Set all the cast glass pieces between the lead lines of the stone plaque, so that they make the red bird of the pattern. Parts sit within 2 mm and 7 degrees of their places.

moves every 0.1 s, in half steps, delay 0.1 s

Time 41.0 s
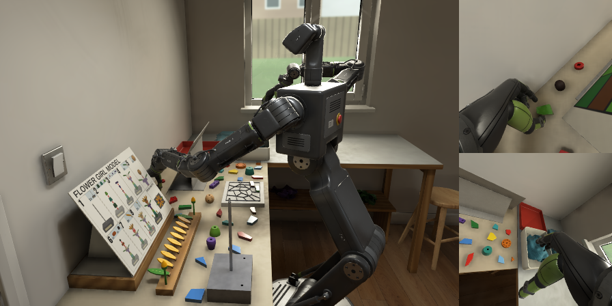C518 R554583683500600499418501557096t515488623i521606624m504606625r487607622l472604602e651534662 L408657597508598518591500459021t515478624i515428626m506457574r490460566l479461559e474602518

L501498497
hold
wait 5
L501508502
L502518508
L505526509
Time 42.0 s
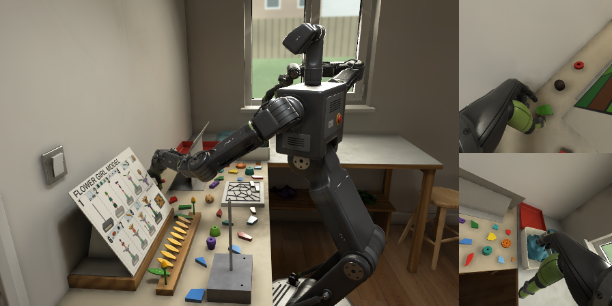C518 R554583683500600499418501557096t515488623i521606624m504606625r487607622l472604602e651534662 L408659597508598518591500460021t515478624i515428626m506457574r490460566l479461559e474602518

L503528505500498500500
L503526501
L502520499
L501512497
L501504497
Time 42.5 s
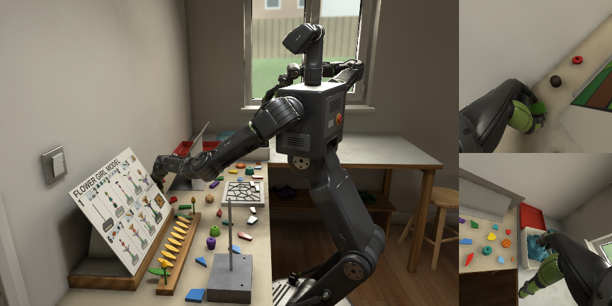C518 R554583683500600499418501557096t515488623i521606624m504606625r487607622l472604602e651534662 L409665599508598519592500460021t515478624i515428625m506457574r490460566l479461559e476604522

hold
Lt500495500i500505500
hold
Li500505500
Lt500494500i500505500
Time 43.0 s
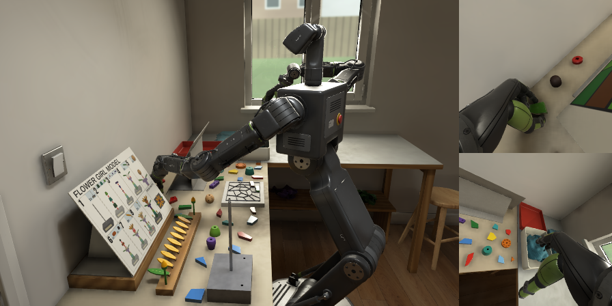C518 R554583683500600499418501557096t515488623i521606624m504606625r487607622l472604602e651534662 L409665599509598518592499460018t515477625i516432626m506457574r490460566l479461559e476604523

Li500505500
Lt500494500i500506500
Lt500493500i500506500
Lt500492499
Lt500493498i500504498
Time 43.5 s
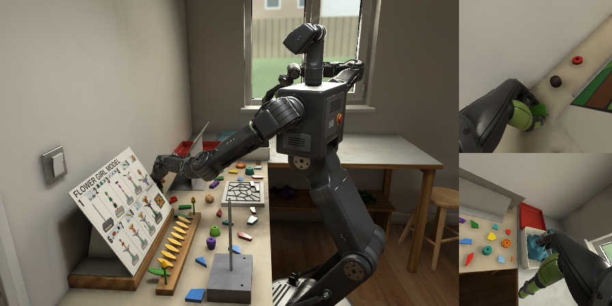C518 R554583683500600499418501557096t515488623i521606624m504606625r487607622l472604602e651534662 L409665599509598518592499460014t515476626i516438626m506457574r490460566l479461559e476603523

Lt500491498i501506498m500500497r500500497l500500498
Lt500491498i501506498
Lt500490498i501506499m500500497r500500497l500500497
Lm500500497r500500497
Lm500500497r500500497l501499498
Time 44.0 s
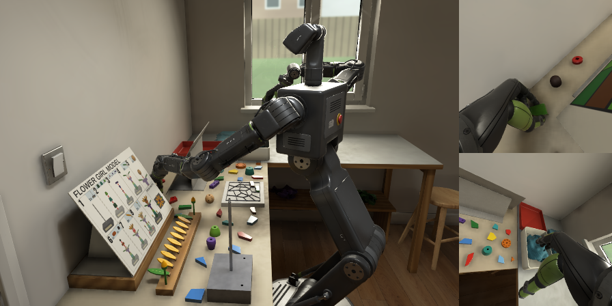C518 R554583683500600499418501557096t515488623i521606624m504606625r487607622l472604602e651534662 L409665599509598518592499460013t515476625i516439626m506456571r490460563l479461556e476603523

hold
L501502497i501506498m500500497r500499498l500499498
L501494497
L501480495
L511456487500504500500
L529440474501508502500t500493499i500506499m500500501
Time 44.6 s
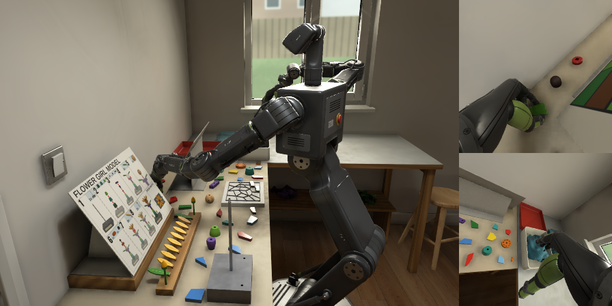C518 R554583683500600499418501557096t515488623i521606624m504606625r487607622l472604602e651534662 L409664599509598518592499460012t515474625i516438626m506456566r490459559l479460554e476603522

L556438452501514502500r499500501l500500501e495494404
L583448432500518500500
L602468425499522498500i501507498m500500501r500500501
L612486426499526498500
L614496437497528499500t500493498i501508497
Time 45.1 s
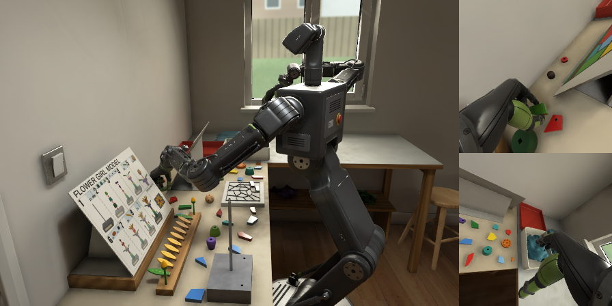C518 R554583683500600499418501557096t515488623i521606624m504606625r487607622l472604602e651534662 L425651585509598517586501449012t515474625i515438626m506456567r490459560l478460555e477602496

L612498450499528498500t500492498r500500499
L608498463499526498500m500500499l501500499
L605498474499526498500
L603500487499526498500r500499499e511482464
L600500498499528498500
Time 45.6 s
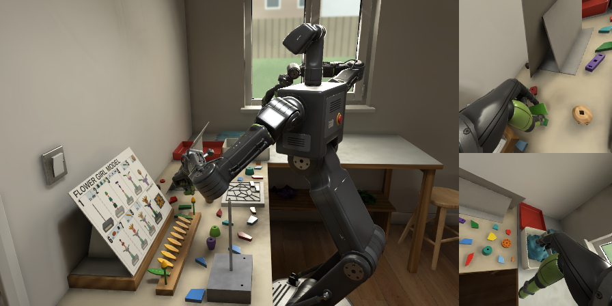C518 R554583683500600499418501557096t515488623i521606624m504606625r487607622l472604602e651534662 L454650573512598513571500430012t515474625i515438626m506456567r490459560l479460554e484598475

L598500513499528498500
L596500526499526498500t500493499
L592498540502526499500i501506499r500500501
L588498549502526499500m500500501l500500501
L586498561499526498500
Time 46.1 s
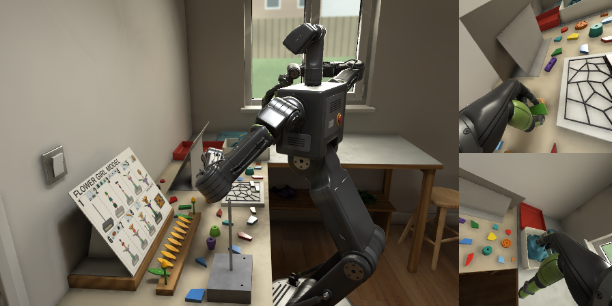C518 R554583683500600499418501557096t515488623i521606624m504606625r487607622l472604602e651534662 L480650578515598509552500415012t515474625i515438626m507456567r490458559l479460554e485601475

L582498575499526498500i501507498
L579498590501526497500
L576500600501524497500
L573502608502524499500
L565504610502524499500e507522625
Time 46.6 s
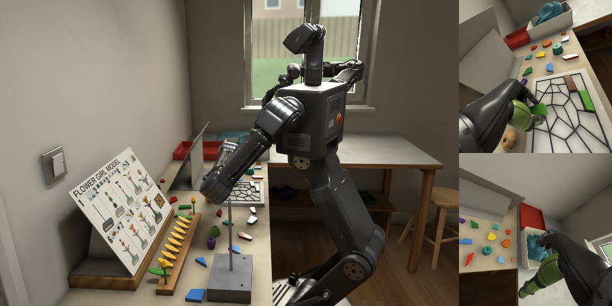C518 R554583683500600499418501557096t515488623i521606624m504606625r487607622l472604602e651534662 L502650599519598505530499405012t515474625i515438626m507456568r490458560l479459555e486614499

L552512595502520499500
L534520568502514499500
L517520534502508499500i501507498
L505514509t500492498i501508498
Lt500493498i501507498m500500499
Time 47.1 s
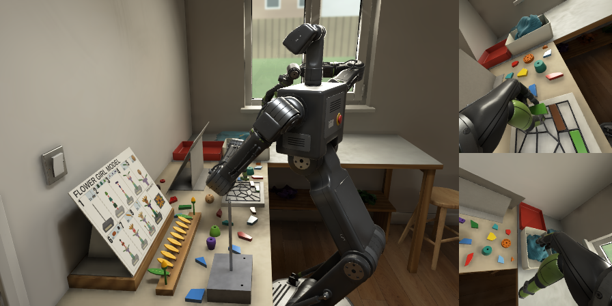C518 R554583683500600499418501557096t515488623i521606624m504606625r487607622l472604602e651534662 L514654621520598502514499401012t515474625i515438626m507456568r490458560l479459555e489618522

hold
Lt500494499m500499500
Lm500500501
hold
hold
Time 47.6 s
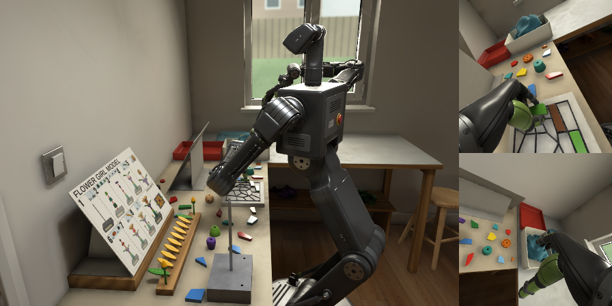C518 R554583683500600499418501557096t515488623i521606624m504606625r487607622l472604602e651534662 L514655621520598503514500401013t515474625i516438626m507456567r490458560l479459555e489618522

L501498497
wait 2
L501502497
L500506496
L500510496
L499512498
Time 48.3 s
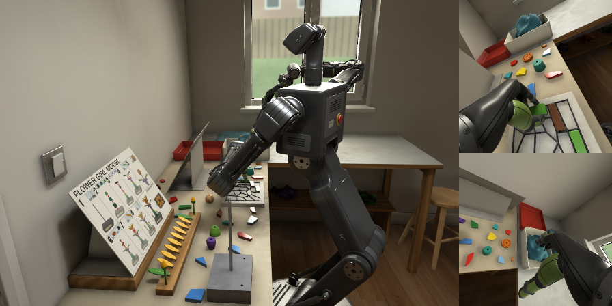C518 R554583683500600499418501557096t515488623i521606624m504606625r487607622l472604602e651534662 L514657621520598503514500401012t515474625i516438626m507456568r490458560l479459555e489618521

L499510498
L501508497t500495499i501505499
Lt500498500i500502500
Lt500501500i500499500
Lt500503500i500497500
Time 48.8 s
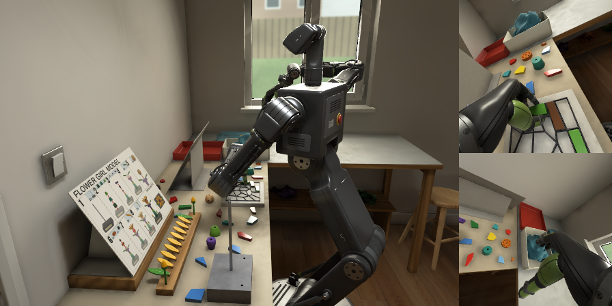C518 R554583683500600499418501557096t515488623i521606624m504606625r487607622l472604602e651534662 L514659621520598503514500401013t515475625i515437626m507456568r490458560l479459555e490619521

Lt500505500i500495500
Li499493499m500500502r500500502l500500502
Lt500499499i499496499r500502503l500502503
Lm500499503r500502503
Lt500497499m500500502r500501503l501501502
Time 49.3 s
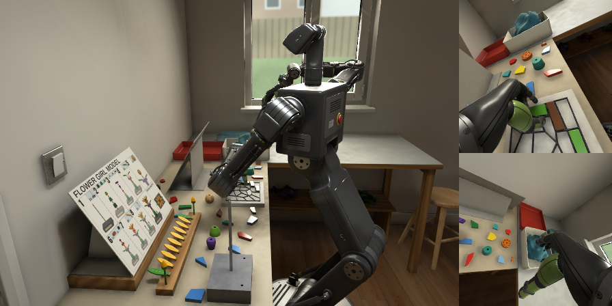C518 R554583683500600499418501557096t515488623i521606624m504606625r487607622l472604602e651534662 L514659621520598503514500401020t515478625i515431625m507456570r490459563l478461557e490619521

Lm500500502l501500502
Lt500499500m499500502r500500502
Lm499500502
Lm500500502
hold
Ri499500500m500493500r500499500
Ri497500500m500467494r500480501l501492504
Ri495500500m501445473r501448487l503463506
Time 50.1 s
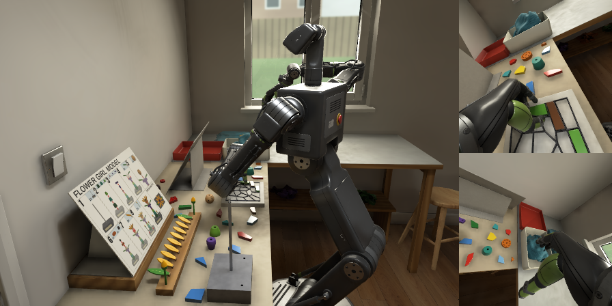C518 R554583683500600499418501557096t515488623i520606624m504601625r487605622l472604602e651534662 L514659621520598503514500401018t515476624i515430625m507457574r491460566l479461559e490619521

Rm502451457r502439457l507439486
Ri497500500m502475462r502461448l506449460
Rm501493480r502488463l504476457
Rm500498493r501499489l500497473
Rm500499495r500500498
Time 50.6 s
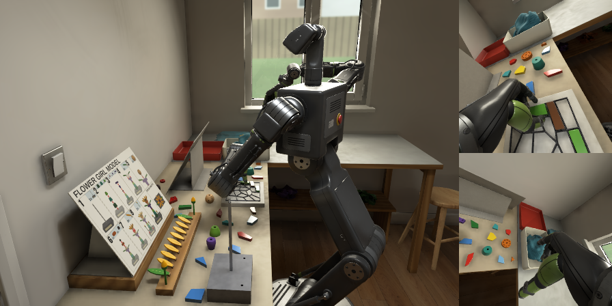C518 R554583683500600499418501557072t515488623i515605624m506544579r490540569l479538567e651534662 L514659621520598503514500401018t515476624i515430625m507456574r491460566l479461559e490619521

Rt500505501i500491501r500500497l500500496 L499496498
R501502497t500512501i500484501 L499488498
R501508497t500515501i500485501 L498474497
R500518496t500513500i500487500 L495456491501502502500
R498530497500498500500t500512500i500494500 L486440483
